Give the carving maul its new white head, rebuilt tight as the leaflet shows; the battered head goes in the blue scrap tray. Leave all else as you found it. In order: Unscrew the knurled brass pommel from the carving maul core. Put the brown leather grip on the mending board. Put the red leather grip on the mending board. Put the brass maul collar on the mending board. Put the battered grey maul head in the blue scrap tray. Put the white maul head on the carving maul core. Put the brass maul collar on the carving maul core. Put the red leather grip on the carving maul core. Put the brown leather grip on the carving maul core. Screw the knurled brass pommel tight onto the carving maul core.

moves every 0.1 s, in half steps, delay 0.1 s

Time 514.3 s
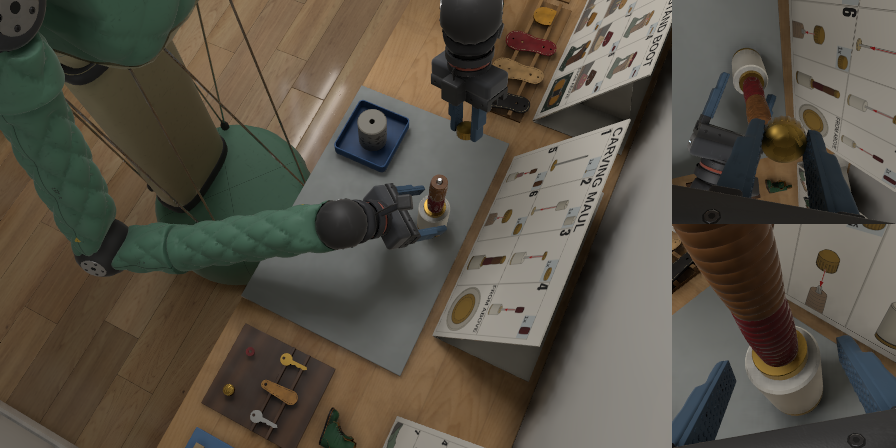C568 R521781370575557534541500409080e358784357 L530730381505595470570475433031e537720516

R510540506 L462528459532490506500e506480403
R508528507500500500460 L466532463529492505500e514460420
R504512504500500500460 L478536478521494505500e509470446
R502502504500500500460 L486538489513496503500
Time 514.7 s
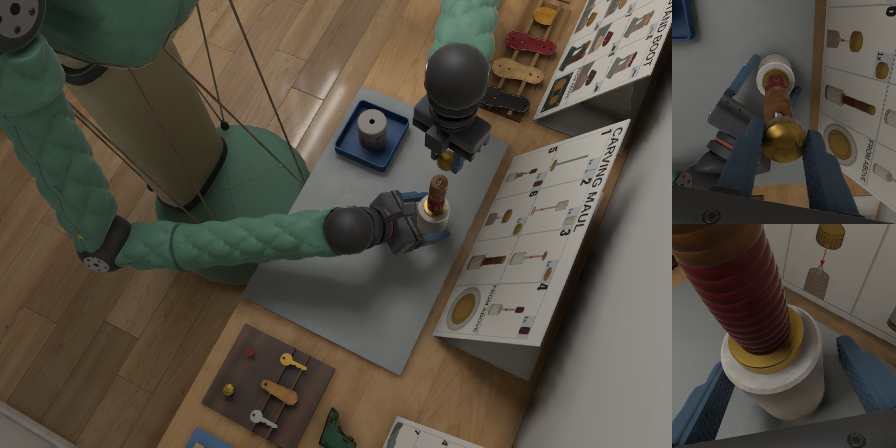C568 R523790371575557534541500409080e358784360 L523737372502600494576495435031e538715495

R499496503500500500460 L493536499
R499496503500500500490 L498526501
R499496503500500500490 L499514503
R499496503500500500490
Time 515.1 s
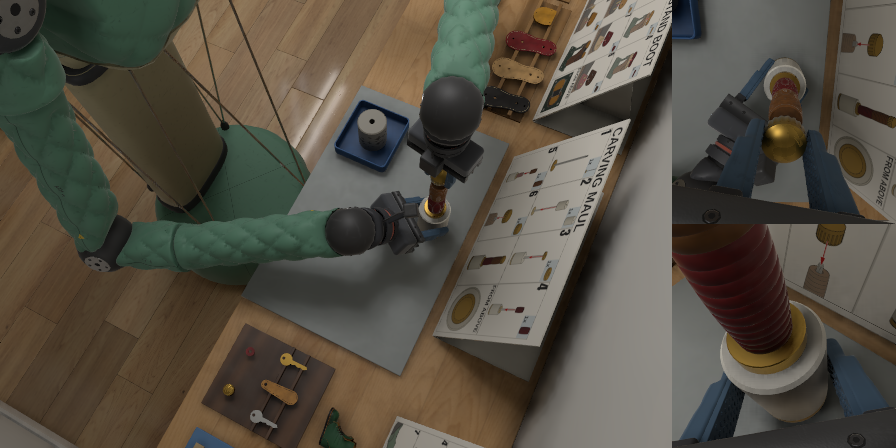C568 R524791371575557534541500409059e359785360 L521745370500600500577500436031e538716492

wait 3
R499498503
hold
hold
L499498503
hold
R500498504 L501498506
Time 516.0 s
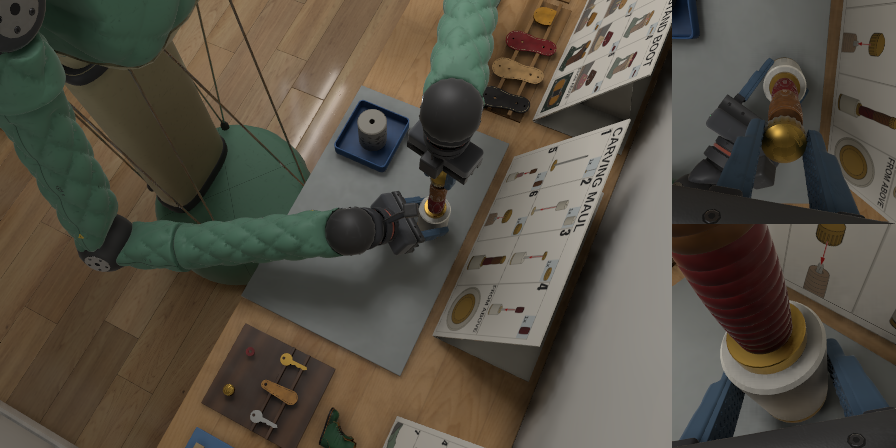C568 R524791371575557534541500409059e359785360 L521745370500600500577500436031e538716492

R501498506
hold
hold
hold
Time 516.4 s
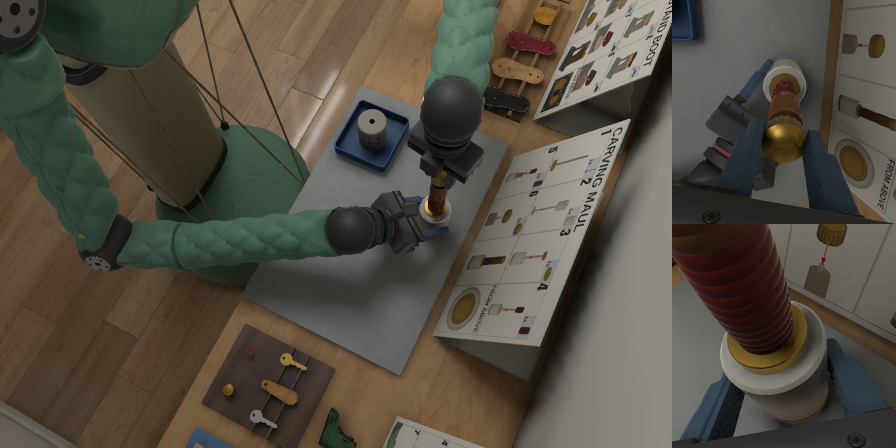C568 R524791371575557534541500409059e359785360 L522746370500600500577500436031e538716493

L499498503
L501500502
L501504502
L499504503
L499506503
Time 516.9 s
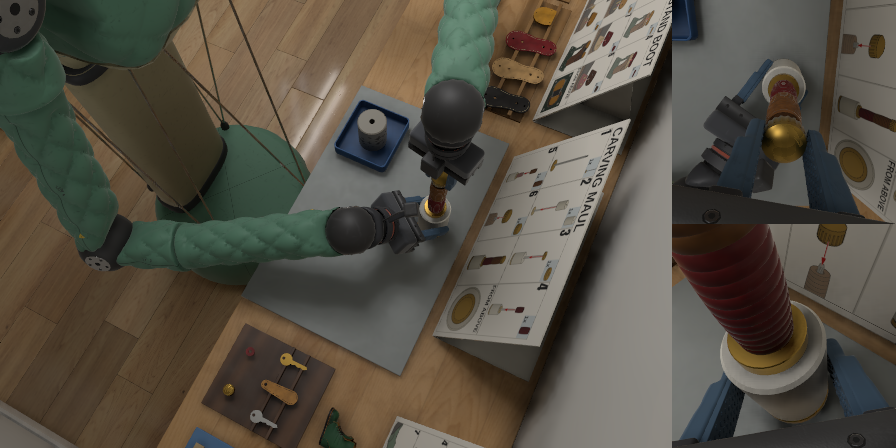C568 R524791371575557534541500409059e359785360 L522747370500600500577500436031e537716493

L499506503
L499504503
R499496503 L499496503
hold
hold
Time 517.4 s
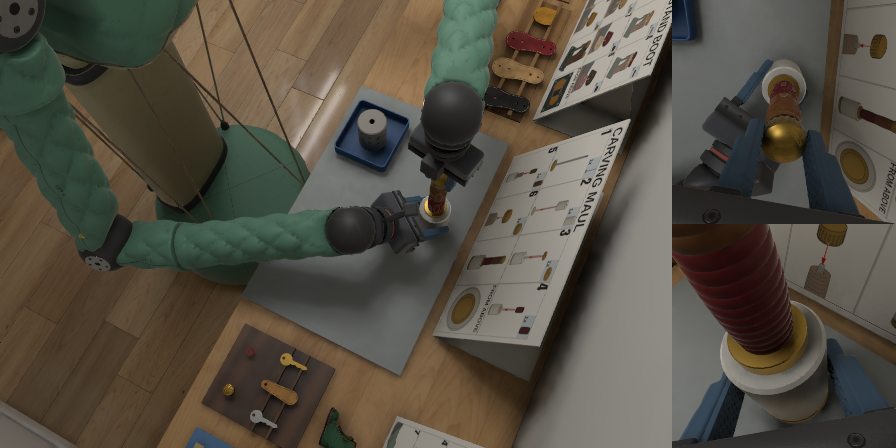C568 R524791371575557534541500409059e359785360 L522748370500600500577500436031e537717493

hold
hold
hold
L499498503500544500500
L499502503500592500500
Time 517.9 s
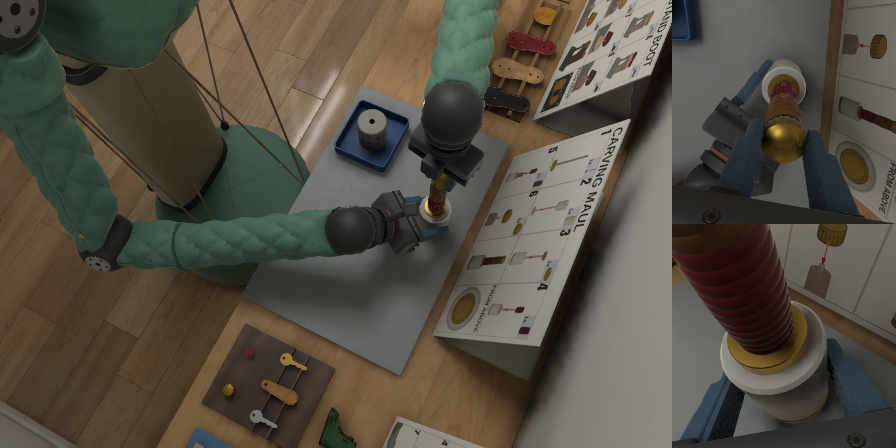C568 R524791371575557534541500409059e359785360 L522748370500600500575500434031e537717493

L500502504500612500500
L500502504500610500500
L499502503500614500500
L499502503500612500500
